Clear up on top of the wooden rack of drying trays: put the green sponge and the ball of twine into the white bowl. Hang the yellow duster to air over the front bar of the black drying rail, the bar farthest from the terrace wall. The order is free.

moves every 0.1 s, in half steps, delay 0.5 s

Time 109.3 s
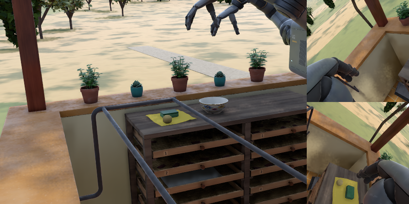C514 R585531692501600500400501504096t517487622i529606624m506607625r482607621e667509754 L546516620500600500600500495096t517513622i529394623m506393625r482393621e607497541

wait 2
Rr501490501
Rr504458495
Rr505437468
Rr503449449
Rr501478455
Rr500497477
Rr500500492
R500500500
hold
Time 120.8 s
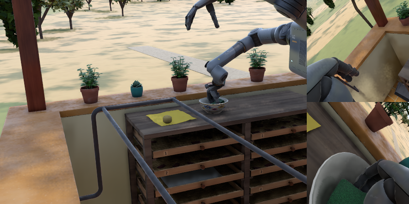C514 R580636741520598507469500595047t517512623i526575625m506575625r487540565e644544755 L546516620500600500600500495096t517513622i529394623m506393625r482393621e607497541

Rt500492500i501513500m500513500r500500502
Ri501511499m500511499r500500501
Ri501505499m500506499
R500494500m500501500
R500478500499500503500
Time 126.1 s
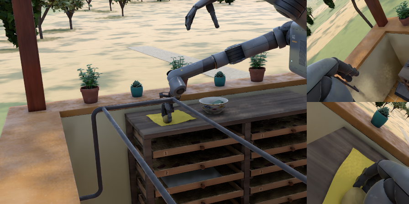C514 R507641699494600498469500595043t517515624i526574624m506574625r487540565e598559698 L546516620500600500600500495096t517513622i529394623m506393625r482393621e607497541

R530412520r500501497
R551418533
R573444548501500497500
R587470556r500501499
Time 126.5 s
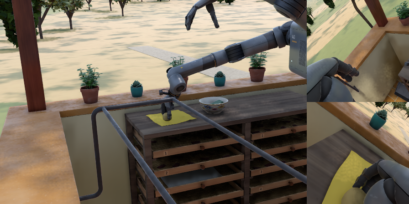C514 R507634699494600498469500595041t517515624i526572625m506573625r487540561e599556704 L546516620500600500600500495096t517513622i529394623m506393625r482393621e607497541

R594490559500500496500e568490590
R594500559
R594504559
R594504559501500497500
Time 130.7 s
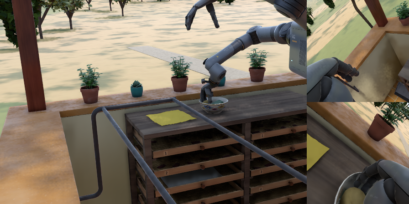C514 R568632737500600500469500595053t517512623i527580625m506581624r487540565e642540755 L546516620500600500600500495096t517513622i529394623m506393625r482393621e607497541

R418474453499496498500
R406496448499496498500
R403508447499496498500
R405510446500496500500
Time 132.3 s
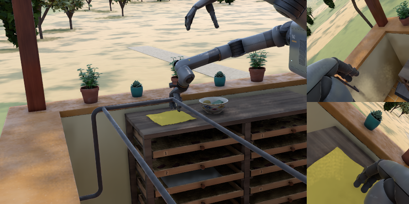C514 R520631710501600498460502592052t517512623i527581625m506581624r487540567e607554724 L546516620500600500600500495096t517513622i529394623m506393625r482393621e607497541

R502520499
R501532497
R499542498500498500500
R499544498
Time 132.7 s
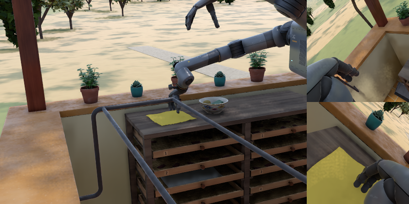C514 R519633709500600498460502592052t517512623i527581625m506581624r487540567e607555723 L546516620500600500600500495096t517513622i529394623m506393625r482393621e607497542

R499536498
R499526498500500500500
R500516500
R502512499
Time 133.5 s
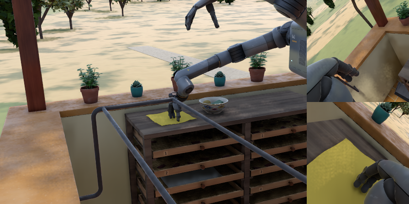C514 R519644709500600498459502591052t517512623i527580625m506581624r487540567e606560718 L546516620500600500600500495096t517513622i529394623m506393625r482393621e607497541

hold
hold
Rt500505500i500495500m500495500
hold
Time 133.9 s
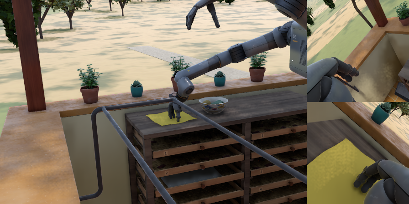C514 R519644709500600499459501591052t517512623i527580625m506581624r487540567e605560717 L547516620499600500600501495096t517513622i529394623m506393625r482393621e607497541

hold
Rt500505500i500495500m500496500
Rm500496500
Rt500504500i500495500m500496500
Rt501504500i500495500m500496500
Rt501505500m500496500
Ri500495500m500496500
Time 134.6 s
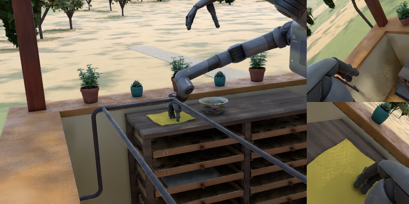C514 R519644709500600499459501591046t516515624i526578625m506577624r487540567e605560717 L547516620500600500600501495096t517513622i529394623m506393625r482393621e607497541

Rt500505500i500495500m500496500
Rt500505500i499495500m500496500
Rt500505500i499494500m500496500
Rt500505500m500496501
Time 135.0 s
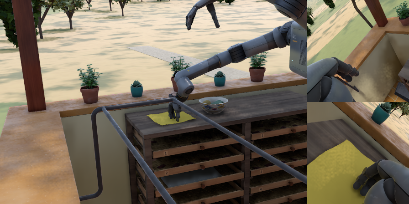C514 R519644709500600499459501591040t516517624i526575625m506573624r487540567e605560717 L547516620499600500600501495096t517513622i529394623m506393625r482393621e607497541

Rt500506500i499494500m500496501
Rt500506500i499493500m500495500
Rt501506500i499493500m500494500
Rt501506500i499493500m500494500
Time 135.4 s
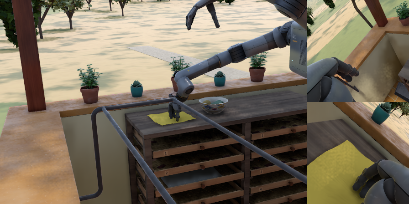C514 R519644709500600499459501591033t516521624i526572625m506568624r487540567e605560717 L547516620499600500600501495096t517513622i529394623m506393625r482393621e607497541

Rt500506499i499492499m500494499
Rt500506499i500497499m500494499
Rt500505500m500494500
Ri500501500
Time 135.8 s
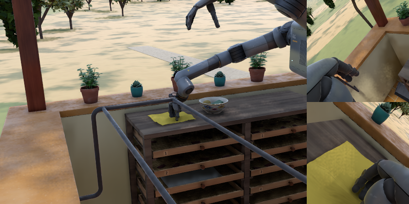C514 R519644709500600499459501591023t516526624i525567625m506563625r487540567e605560717 L547516620499600500600501495096t517513622i529394623m506393625r482393621e607497541

R503512501t500499500m500495500
Rm500494500
Rt501510497i500495498m500495497r500500499
Rt503521493i499490497m500493495r500500497
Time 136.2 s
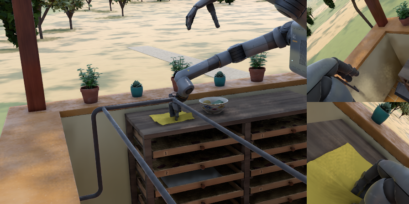C514 R519644709500600499459501591009t516533623i525561625m506555624r487540567e605560717 L547516620500600500600501495096t517513622i529394623m506393625r482393621e607497541

Rt504528490i499488496m500490493
Rr500500497
Rr500500497
Rr500500497
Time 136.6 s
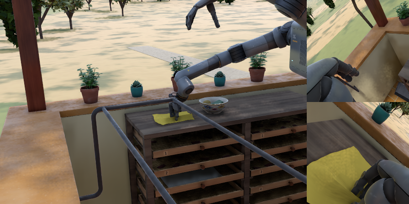C514 R519644709500600498459501591007t516533624i525561625m506551625r487540567e605560717 L547516619499600500600501495096t517513622i529394623m506393625r482393621e607497541

Rt504523490i499492497m500487494r500500497
Rr500500497
R498498501500498500500
R501490502502496499500m500487493r500501498
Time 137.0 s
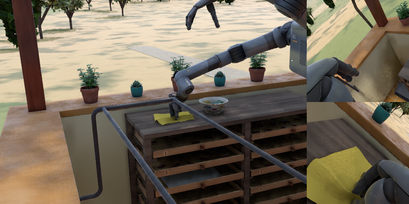C514 R519645708500600498459502591000t516538623i524555623m506551624r487540564e605560717 L547516619499600500600501495096t517513622i529394623m506393625r482393621e607497541

R501472502503492501500t504524490i499492497
R501448502504488502500r500501499
R502428499504486502500r500501499
R501420495505484504500i499492497r500501499
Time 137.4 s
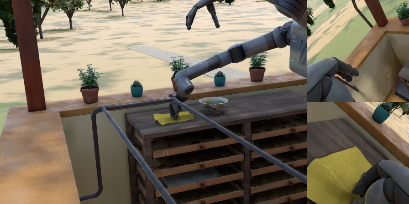C514 R519644708500600498459502591000t516538623i524555623m506551624r487540559e606560718 L547516619499600500600501495096t517513622i529394623m506393625r482393621e607497541

R501418490505484504500r500501499
R499420487504484502500m500486493
R499418482505484501500
R500414477506482503500
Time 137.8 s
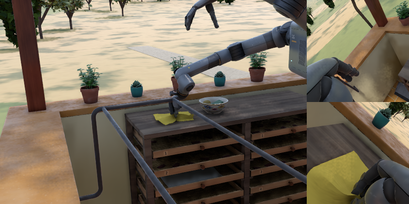C514 R519637709499600500453499588000t516539623i524554623m506551625r487542558e607555724 L546516620500600500600500495096t517513622i529394623m506393625r482393621e607497542

R503410468506480503500i499491497
R503410461505480504500
R502418460505482504500i499491496
R501428462505484501500t503525489e500476504
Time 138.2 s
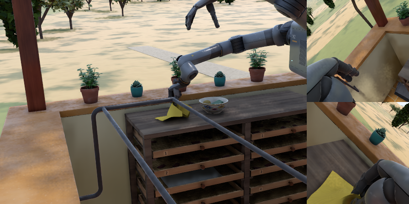C514 R519621707497600503444495583000t516539623i524554623m506551625r486543557e609548729 L546516620500600500600500495096t517513622i529394623m506393625r482393621e607497541

R501444469504486500500m500486492
R499462478503490501500
R499476487501494502500
hold
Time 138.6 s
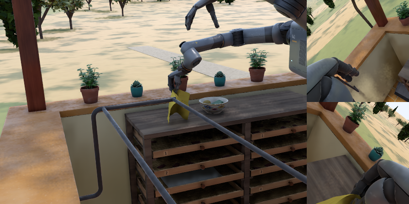C514 R519602701493599507433490573000t517539623i524554624m506550625r486543556e610539733 L546516620500600500600500495096t517513622i529394623m506393625r482393621e607497541

hold
hold
hold
hold
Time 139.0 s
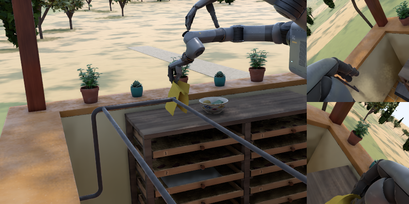C514 R519589694490599510425486565000t516539623i524554623m506551625r486543556e610535733 L546516620500600500600500495096t517513622i529394623m506393625r482393621e607498542

hold
hold
hold
hold
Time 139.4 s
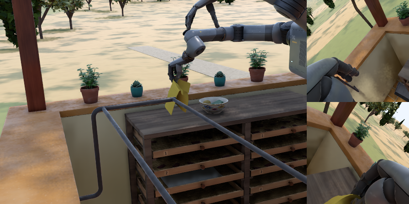C514 R520588694490599510425486565000t516539623i524554623m506551625r486543556e610534733 L546516620500600500600500495096t517513622i529394623m506393625r482393621e607498542

hold
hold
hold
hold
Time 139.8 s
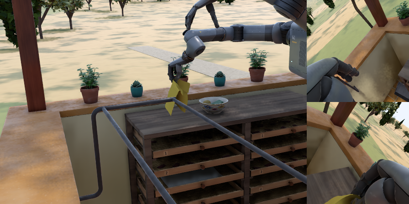C514 R519588694490599510425486565000t516539623i524554623m506551625r486543556e610535733 L546516620500600500600500495096t517513622i529394623m506393625r482393621e607498542

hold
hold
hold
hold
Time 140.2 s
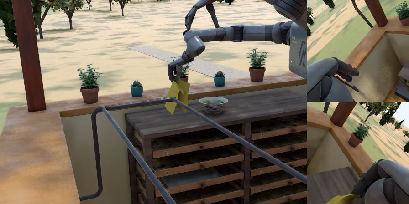C514 R519589694490599510425486565000t516539623i524554623m506551625r486543556e610535733 L546516620500600500600500495096t517513622i529394623m506393625r482393621e607498542

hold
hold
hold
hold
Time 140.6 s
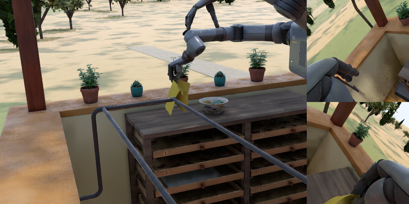C514 R520588694490599510425486565000t516539623i524554623m506551625r486543556e610535733 L546516620500600500600500495096t517513622i529394623m506393625r482393621e607498542

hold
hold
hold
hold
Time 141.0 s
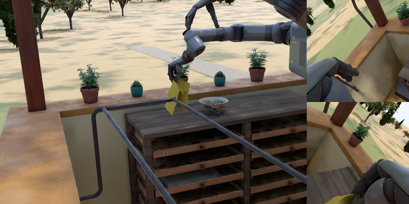C514 R519588694490599510425486565000t516539623i524554623m506551625r486543556e610535733 L546516620500600500600500495096t517513622i529394623m506393625r482393621e607498542

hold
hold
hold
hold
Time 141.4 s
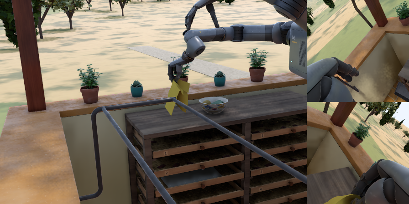C514 R519588694490599510425486565000t516539623i524554623m506551625r486543556e610535733 L546516620500600500600500495096t517513622i529394623m506393625r482393621e607498542

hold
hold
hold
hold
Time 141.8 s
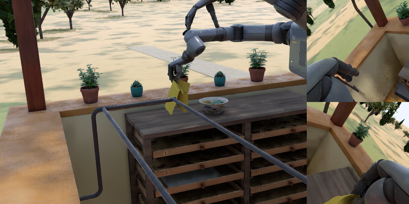C514 R519588694490599510425486565000t516539623i524554623m506551625r486543556e610535733 L546516620500600500600500495096t517513622i529394623m506393625r482393621e607498542

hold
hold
R500492488499498503500 L503500485500498500500
R500480472499494505500 L504500468500496500500
R502466448498488508500 L509500444500492500500
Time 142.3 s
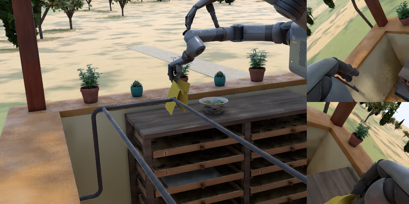C514 R519588694490599510425486565000t516539623i524554623m506551625r486543556e610535733 L546516620500600500600500495096t517513622i529394623m506393625r482393621e607498542

R503454429497484511500 L514498423500490500500
R502446416496480514500 L517498405500488500500
R503442408496478514500 L518500395500486500500e557506438
R502438407496478514500e482488476 L517500393500486500500
R501438409495478515500 L518500395499486498500
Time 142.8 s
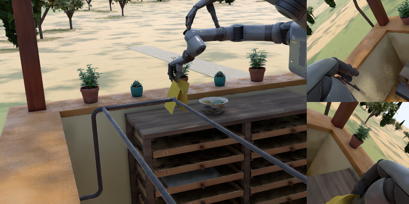C514 R519586690487599508423485563000t516539623i524554623m506551625r486543556e610533732 L547516615500600500600500497096t517513622i529394623m506393625r482393621e610498537

R503442408496478516500 L517500396499486498500
R501440409496478516500 L516498394499486498500
R501440409495476515500 L516498394500486500500
R503440408495476515500 L517500393500486500500
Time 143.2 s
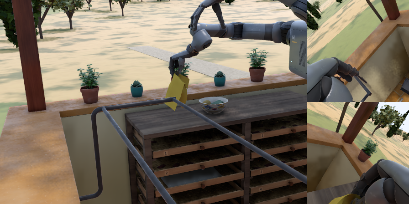C514 R520576674478598504417479552000t516539623i524554623m506551625r486543556e607531730 L549516598499600500600501506096t517513622i529394623m506393625r482393621e618500527

R503440408496478516500 L518500395499484498500
R501442409496478516500 L517498396497484499500
R499444410495478515500 L517500396498486501500
R499444409495478515500 L517500396500486500500
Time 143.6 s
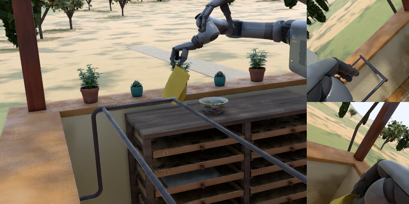C514 R520562654467594496413471539000t516539623i524554623m506551625r486543556e603528724 L553516574500600500599500516096t517513622i529394623m506393625r482393621e632503516

R497448405496478516500e482492448 L517500396500486500500
R496452404496478516500e483496445 L516500394500486500500
R495458402495478515500e485498446 L517500393499486498500
R491464399495476515500 L517500393499486498500
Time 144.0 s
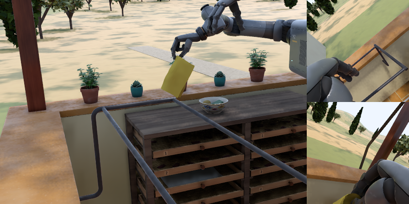C514 R520549633458590487411462525000t516539623i524554623m506551625r486543556e600524716 L557516551500600500596500527096t517513622i529394623m506393625r482393621e646506511

R488470399496478516500 L517500396498484501500
R485476398496478516500 L516500399498484501500e520510498
R483482397496478516500 L515500406500488500500
R480492396495478515500 L512498417500490500500
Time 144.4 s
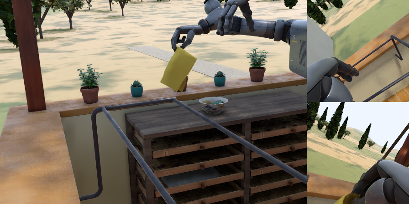C514 R519537609451583475413452510000t517539623i524554623m506551625r486543556e595522701 L561516525500600500592500538096t517513622i529394623m506393625r482393621e660507509

R477498396493478516500 L508500438498490501500
R477504396494476517500 L506500462498494501500
R478512397496476516500e520490406 L503500482
R479522404495480515500e531488397
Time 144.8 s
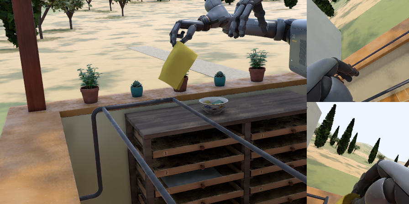C514 R517531589448578465417444498000t517539623i524554623m506551625r486543556e593521690 L564516505500600500588500547096t517513622i529394623m506393625r482393621e664508508

R489540424495486512500e530506411
R500564444497492506500e526516432
R507578468e517516458
R511584487
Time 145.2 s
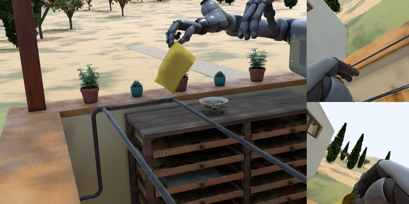C514 R512529565446570453426434487000t517539623i524554623m506551625r486543556e594522672 L566516491499600500585501553096t517513622i529394623m506393625r482393621e666509508

R519584496e497526499
R525578500e500506500
R528566505505502497500
R531552505510504494500
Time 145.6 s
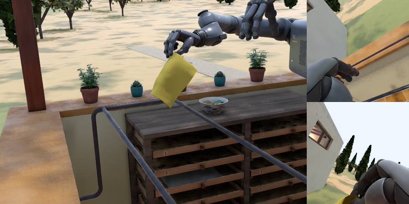C514 R510538547447565445433429480000t517539623i524554623m506551625r486543556e601522653 L566516490499600500585501553096t517513622i529394623m506393625r482393621e666509508

R536544507514506492500
R539540508516506491500
R540538509515504489500
R541536511515504489500e500480504
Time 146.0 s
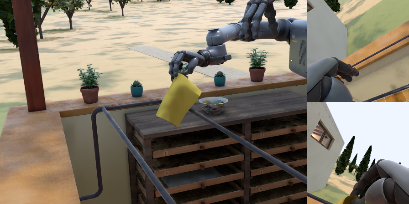C514 R514556545447565445433428481000t517539623i524554623m506551625r486543556e601526651 L566516491499600500585501553096t517513622i529394623m506393625r482393621e666509508

R541536511516506491500e502484503
R540534509516506491500e501492502
R536530507513504490500
R527522507510502494500
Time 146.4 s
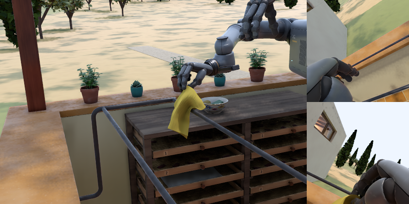C514 R522568548449573454428435476000t517539623i524554623m506551625r486543556e600525654 L566516490499600500585501553096t517513622i529394623m506393625r482393621e666509508

R515514505505502497500
hold
hold
hold
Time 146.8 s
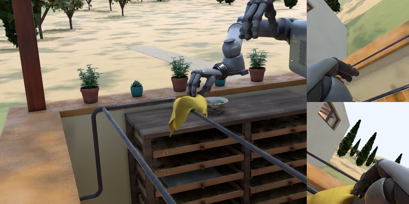C514 R531577550453581465423443472000t517539623i524554623m506551625r486543556e600522654 L566516490499600500585501553096t517513622i529394623m506393625r482393621e666509508

hold
hold
hold
hold
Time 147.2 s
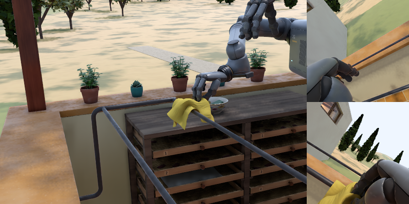C514 R534579551454583468421445472000t517539623i524554623m506551625r486543556e600522654 L566516490499600500585501553096t517513622i529394623m506393625r482393621e666509508

hold
hold
hold
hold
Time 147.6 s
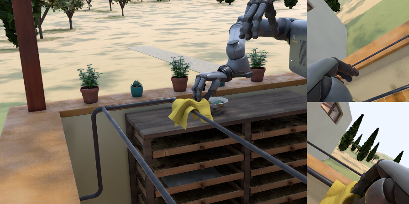C514 R534579551454583468421445472000t517539623i524554623m506551625r486543556e600522654 L566516490499600500585501553096t517513622i529394623m506393625r482393621e666509508

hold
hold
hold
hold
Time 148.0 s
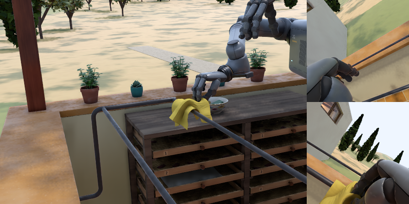C514 R534579551454583468421445472000t517539623i524554623m506551625r486543556e600522654 L566516490499600500585501553096t517513622i529394623m506393625r482393621e666509508

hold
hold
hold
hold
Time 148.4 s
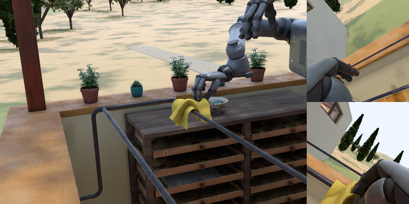C514 R534579551454583468421445472000t517539623i524554623m506551625r486543556e600522654 L566516490499600500585501553096t517513622i529394623m506393625r482393621e666509508

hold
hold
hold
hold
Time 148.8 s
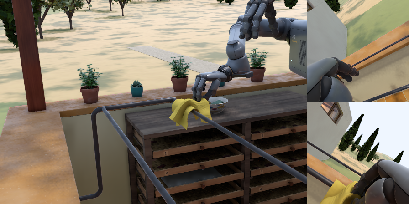C514 R534579551454583468421445472000t517539623i524554623m506551625r486543556e600522654 L566516490499600500585501553096t517513622i529394623m506393625r482393621e666509508

R501500502t503523491i499492497m500487493
R503502501t501504499i501508502m500505500r500499502
R503504501t500470503i503534504m500536503r500498506
R503506501t500451500i504543502m500554500r500499507
R501506502t500454499i504540497r500500507
Rt500472496i502522496m500524496r500499505
R500504500i501510497r500499503
R503504501
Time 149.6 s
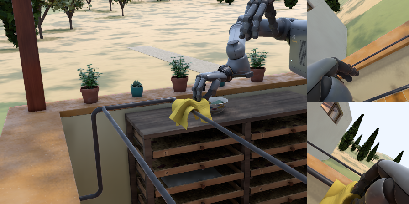C514 R534579551454583468421445472000t517540623i525558625m506554625r487542558e600522654 L566516490499600500585501553096t517513622i529394623m506393625r482393621e666509508

R503504501
hold
R504490502
R509476504
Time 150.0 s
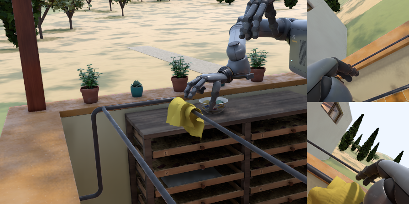C514 R534580551454583468421445472095t517492623i529603624m506604626r487541565e600523654 L566516490499600500585501553096t517513622i529394623m506393625r482393621e666509508

R513460506
R519450510
R523444517
R530442524
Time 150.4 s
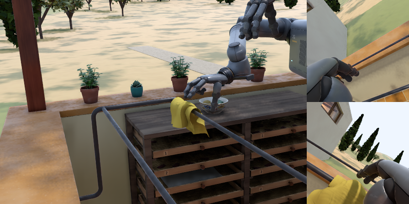C514 R535581551454583468421445472096t517488622i529606623m506607625r487540567e600523654 L566516490499600500585501553096t517513622i529394623m506393625r482393621e666509508

R537438536
R540434546
R540440546
R534448540
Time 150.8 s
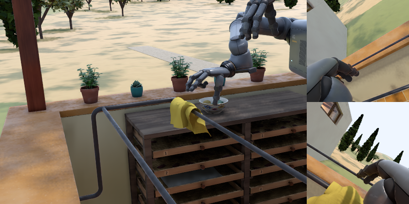C514 R537574553454583468421445472096t517488622i529606623m506607625r487540567e600517657 L566516490499600500585501553096t517513622i529394623m506393625r482393621e666509508

R525462527
R517476518
R507490508
hold
